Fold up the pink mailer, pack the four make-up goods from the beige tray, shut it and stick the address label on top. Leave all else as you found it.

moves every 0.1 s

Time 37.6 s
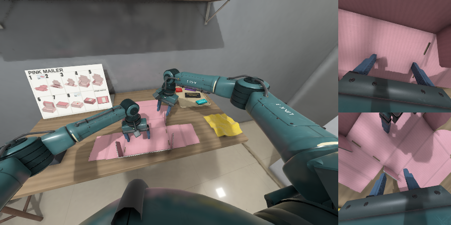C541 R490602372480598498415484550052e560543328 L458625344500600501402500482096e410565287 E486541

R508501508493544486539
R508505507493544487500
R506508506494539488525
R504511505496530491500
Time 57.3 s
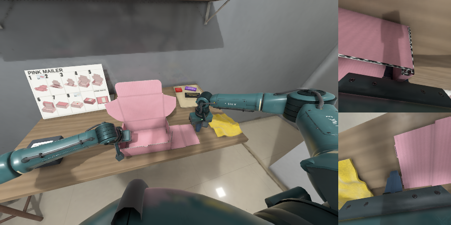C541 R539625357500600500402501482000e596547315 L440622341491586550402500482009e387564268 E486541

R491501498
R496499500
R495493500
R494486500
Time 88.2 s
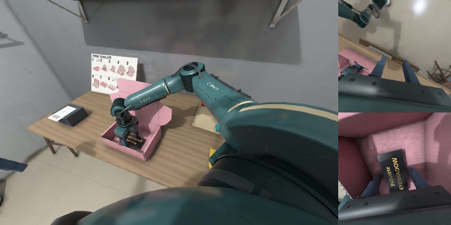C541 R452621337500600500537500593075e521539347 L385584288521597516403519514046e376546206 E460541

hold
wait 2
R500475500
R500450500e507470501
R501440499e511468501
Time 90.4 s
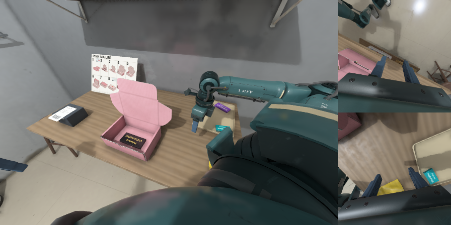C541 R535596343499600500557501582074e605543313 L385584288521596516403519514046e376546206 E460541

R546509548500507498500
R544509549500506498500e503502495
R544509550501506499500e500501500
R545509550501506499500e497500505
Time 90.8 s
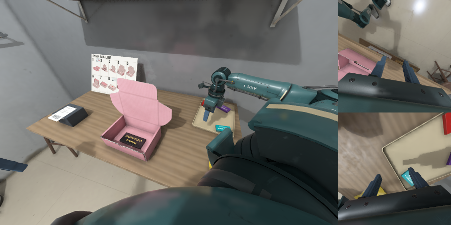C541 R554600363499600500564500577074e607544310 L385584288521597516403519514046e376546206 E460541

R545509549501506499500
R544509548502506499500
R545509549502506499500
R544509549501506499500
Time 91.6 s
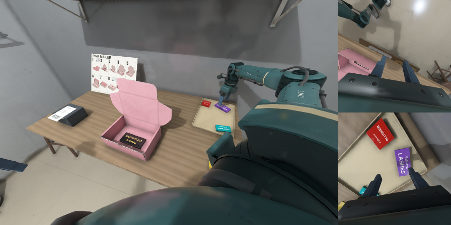C541 R588607402500600500576500564074e593538328 L385584288521597516403519514046e376546206 E460541

R517503518502502499500
hold
hold
hold
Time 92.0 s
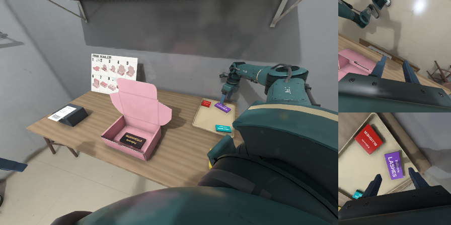C541 R592608407500600502578499563074e589538332 L385584288521597516403519514046e376546206 E460541

hold
R501515502500501500500e491498507 Le500495499
R501530503
R500534503500501499500
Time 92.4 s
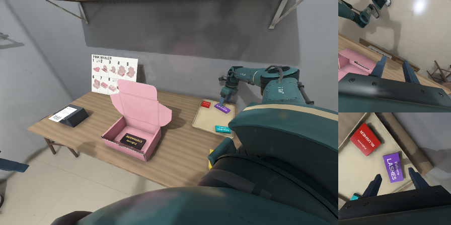C541 R592616407500600502578499562074e585539335 L385586288521596516403519514046e376546205 E460541

R500528501
R500514501
R501504500
hold
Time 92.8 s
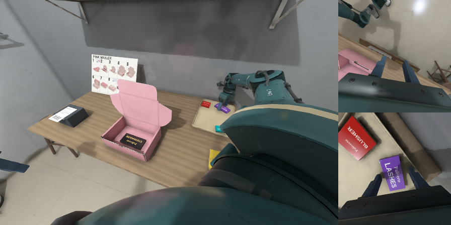C541 R592623408501600501579498562074e582543337 L385586288521597516403519514046e376546205 E460541

R500500500500500500468
hold
hold
hold
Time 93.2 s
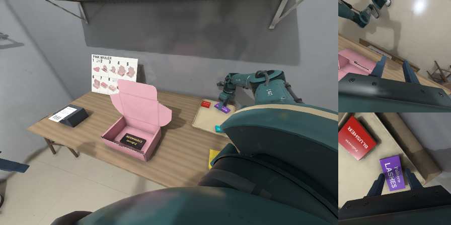C541 R592623408501600501579498562052e582543337 L385586288521597516403519514046e376546205 E460541

hold
hold
hold
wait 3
R497482497
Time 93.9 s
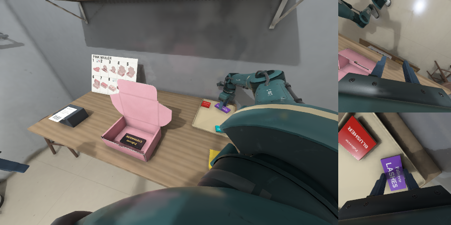C541 R592623408501600502579498562046e582543337 L385586288521597516403519514046e376546205 E460541

R493467492500499501500
R484470480500498501500
R474483470499496500500
R466489462499495500500
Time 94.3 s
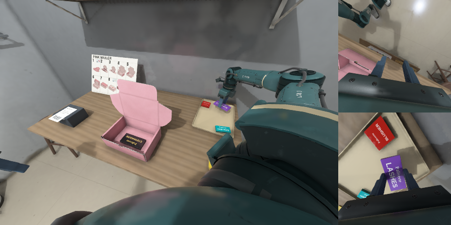C541 R584611398501600502576498565046e595538327 L385586288521597516403519514046e376546205 E460541

R459489455499494501500
R456489450499494501500
R455489448498494501500
R454489447498493501500
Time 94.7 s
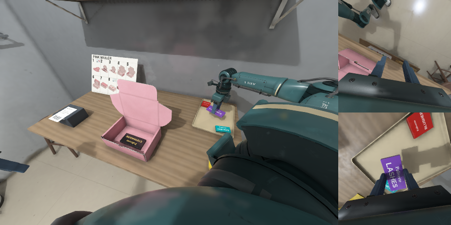C541 R565606377500600502569498572046e605541314 L385586288521597516403519514046e376546205 E460541

R453489447498493500500e508506486
R453490447498493500500
R453490448498493501500
R454490447498493501500
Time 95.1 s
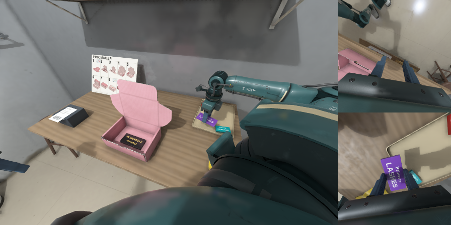C541 R546601355500600502562499579046e607542310 L385586288521597516403519514046e376546205 E460541

R454489447498493501500
R452490450498493500500
R450492454498493500500
R447494459499492500500
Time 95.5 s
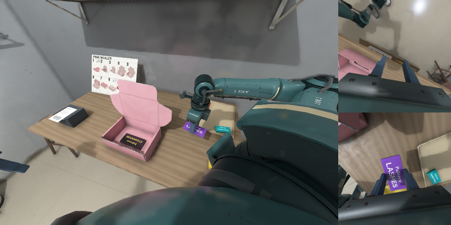C541 R529597337500600501554499584046e602539319 L385586288521597516403519514046e376546205 E460541

R443496464499491501500
R439499470498490501500e438481552 Le499500500
R437500476498490500500
R437500487499492500500
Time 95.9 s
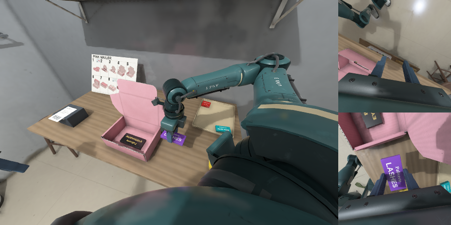C541 R501595323501600501541499591046e577531340 L385586288521597516403519514046e376545205 E460541

R437501497499494501500
R436501509
R436501519
R435501525500499500500
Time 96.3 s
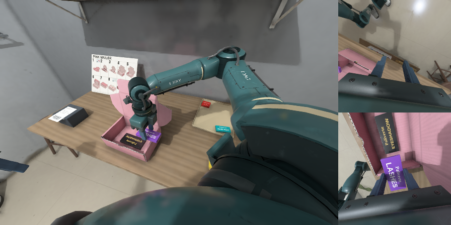C541 R477595327500600500537500593046e548528348 L385585288521597516403519514046e376545205 E460541

R436502526e443500501
R445510522e451505498
R460523516e464512497
R476538510e474519497
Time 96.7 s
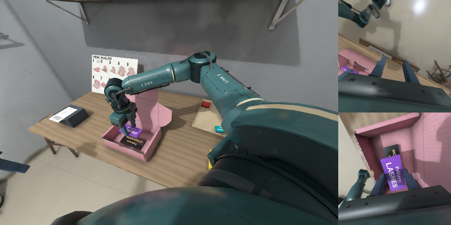C541 R455600336500600500537499593046e527531348 L385586288521597516403519514046e376546205 E460541

R491549504e486524499
R498548501e493522499
R501535500
R500519500500500500518
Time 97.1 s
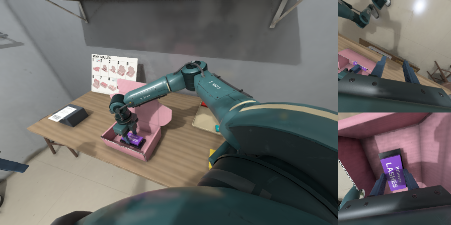C541 R452618337500600500537500593047e523539347 L385585288521597516403519514046e376545205 E460541

R500507500
hold
hold
hold
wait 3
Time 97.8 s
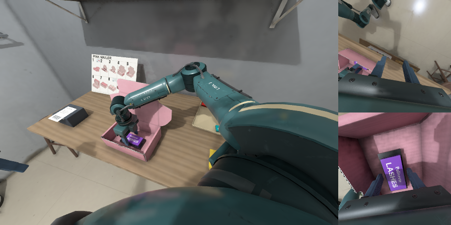C541 R452619338500600500537500593064e522540347 L385585288521597516403519514046e376545205 E460541

R500475500
R500451499
R505445497
R514454494499500500500
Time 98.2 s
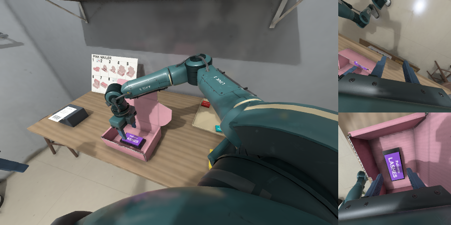C541 R453603337500600501537499593064e526532348 L385585288521596516403519514046e376545205 E460541

R531471487
R547488480500500500503
R556498476e549495501
R559501476499500499496
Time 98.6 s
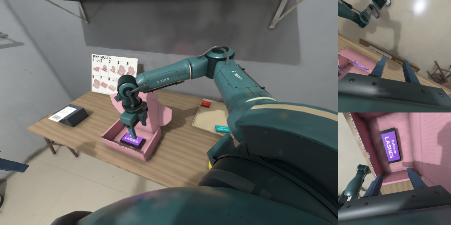C541 R471595330499600501536500593067e543528348 L385585288521596516403519514046e376545205 E460541

R560501478499500499500
R561501482
R562501493500498499500
R564501504500497499500
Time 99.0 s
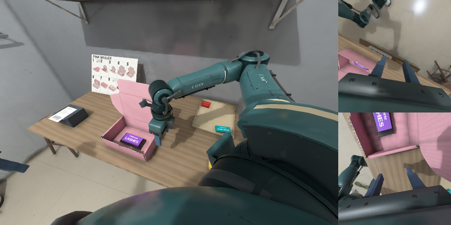C541 R497596323500600501535500594064e569531343 L385586288521596516403519514046e376546205 E460541

R564501514499496499500
R565502520499495499500
R564505524500494499500
R563507526500495499500
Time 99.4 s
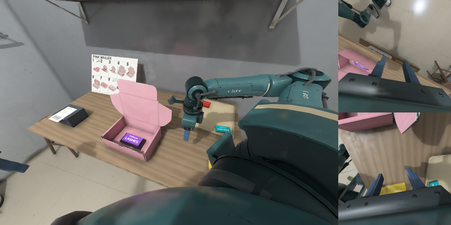C541 R523596330499600500529500596064e598538323 L385586288521596516403519514046e376546205 E460541

R563510527500495499500e539517443
R562513528500495499500e528517449
R560514527500495499500
R560514527500495499500
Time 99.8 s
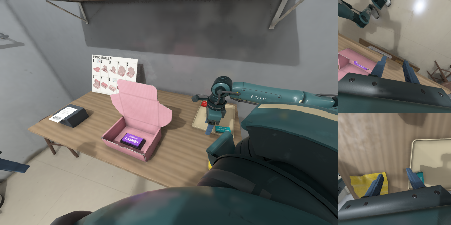C541 R545601341499600500523501597064e612545301 L385586288521596516403519514046e376546205 E460541

R559514527501495499500e509503473
R559514527501495498500e506504480
R559514527500495499500e504503486
R555513525500495499500e502502492
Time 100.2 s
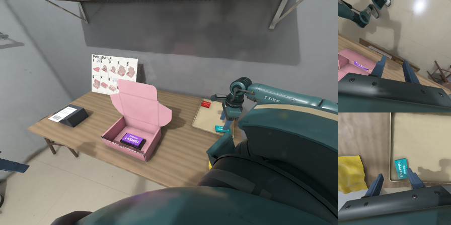C541 R573607354499600500514500599064e615546292 L385586288521596516403519514046e376546205 E460541

R535509515e501501496
R512503506e500500500
R502500501e500498501
hold
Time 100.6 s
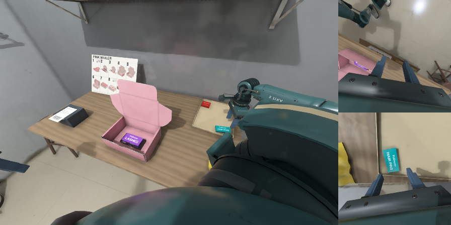C541 R582609358500600500512500599064e615546291 L385586288521597516403519514046e376546205 E460541

hold
hold
hold
R490515501500502500503
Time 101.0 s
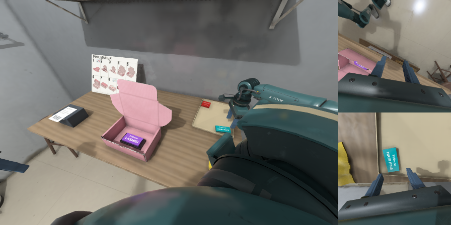C541 R581610358500600500512500599064e615546291 L385586288521597516403519514046e376546205 E460541

R481529502500505500500
R485532502e495502515
R494527501500502500495
R499516500
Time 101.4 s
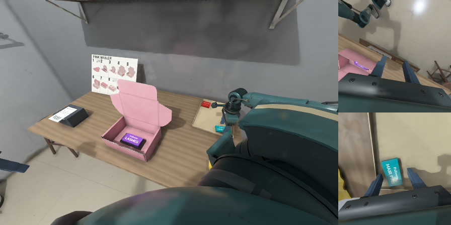C541 R576623358500600499517501598062e613546297 L385586288521597516403519514046e376546205 E460541

hold
R500500500
R500500500501500500476
hold
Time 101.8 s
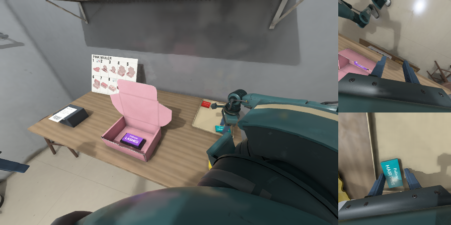C541 R576623358500600500517500598048e613546297 L385586288521597516403519514046e376546205 E460541

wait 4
R500500500500500500496
hold
hold
hold
R496481498
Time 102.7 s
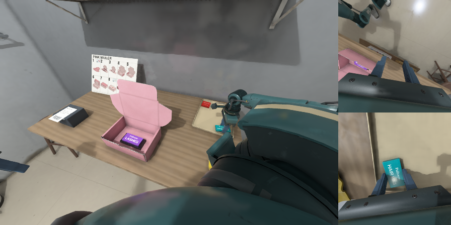C541 R576622358500600500517500598041e613546296 L385586288521597516403519514046e376546205 E460541

R489465495
R474465487499502500500e501501497
R459474479499504501500e499502503
R448479474500504501500e496499511
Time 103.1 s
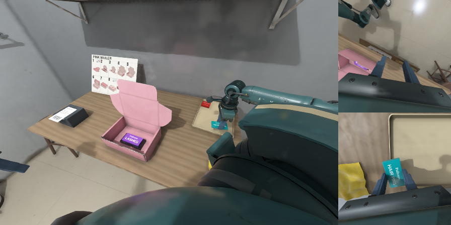C541 R563609352500600500521500598041e614546295 L385586288521597516403519514046e376545205 E460541

R443480470500504500500e493496520
R440480469499504500500e489496529
R440481468499504501500
R441482471500504501500
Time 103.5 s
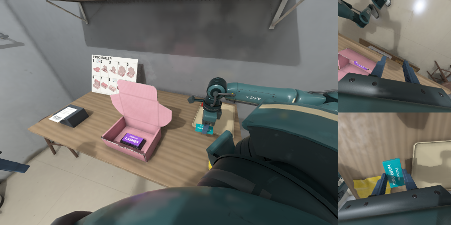C541 R542601340500600500526499597041e609544307 L385586288521597516403519514046e376546205 E460541

R441485471499504501500
R439489473499504501500
R439493475499504501500
R438497476499504501500
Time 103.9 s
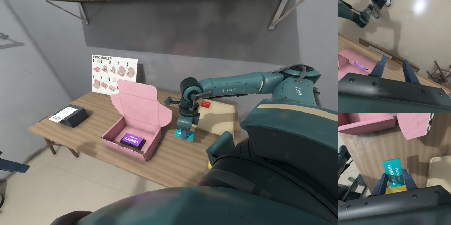C541 R517596328501600500531500595041e591536330 L385586288521597516403519514046e376546205 E460541

R436499479500504501500e427478546
R436500489500503501500
R436499500500503501500
R436500511
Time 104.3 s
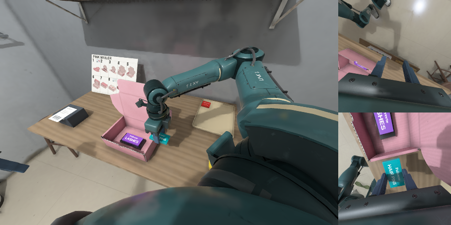C541 R487596323501600500537499593041e561528346 L385586288521597516403519514046e376546205 E460541

R436500521
R436500526e443496504
R437502527
R446509524
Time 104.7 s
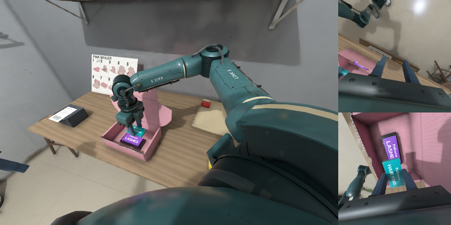C541 R461596333501600500537500593041e535527348 L385586288521597516403519514046e376546205 E460541

R459519518
R476535512
R490546506
R498540503
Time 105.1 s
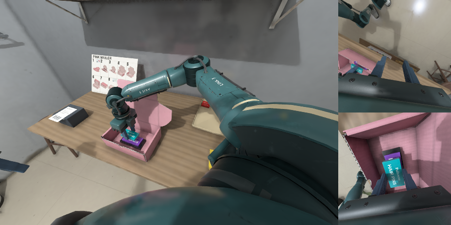C541 R452612337501600500537500593041e524535347 L385586288521597516403519514046e376546205 E460541

R500525502501500501518
R500512501
hold
hold
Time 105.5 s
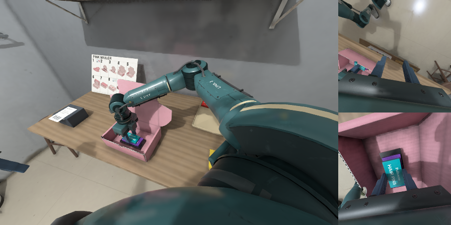C541 R452616337500600500537500593041e523538347 L385586288521597516403519514046e376546205 E460541

hold
hold
hold
hold
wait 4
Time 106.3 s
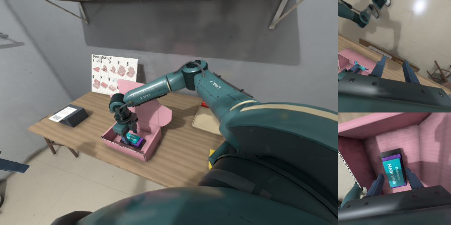C541 R452616337500600500537500593059e523538347 L385586288521597516403519514046e376546205 E460541

R500475500
R501451499499500500503e509474501
R510450495e514471501
R523463490500500500508e524479502
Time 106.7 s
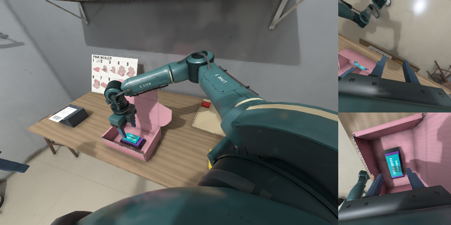C541 R454601336499600500537500593062e527530348 L385586288521596516403519514046e376546205 E460541

R540480483
R553493478499500499508
R559500476
R561501476500500499505
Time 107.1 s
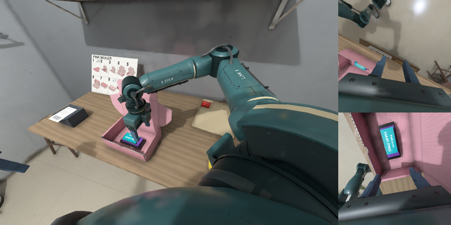C541 R474596328500600500537500593078e546527348 L385586288521596516403519514046e376546205 E460541

R562501481
R563500488
R563501501499501500500
R564501513499502499500
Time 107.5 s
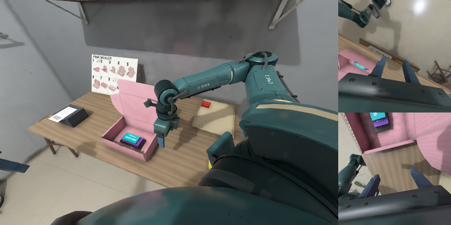C541 R501596323499600500537500593083e574531341 L385586288521596516403519514046e376546205 E460541

R562502522500502499500
R559503529500502499504
R552504538500502498500
R545506547501502498500
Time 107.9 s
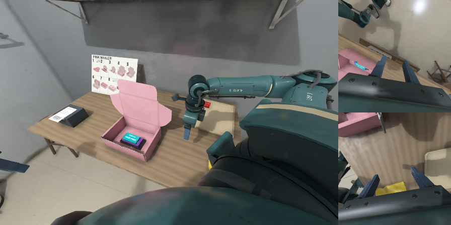C541 R525597335499600500540500592087e599539322 L385586288521596516403519514046e376546205 E460541

R536508553502502499497e512508482
R532510557502502499500
R530510560502502498500
R529510560502501498500
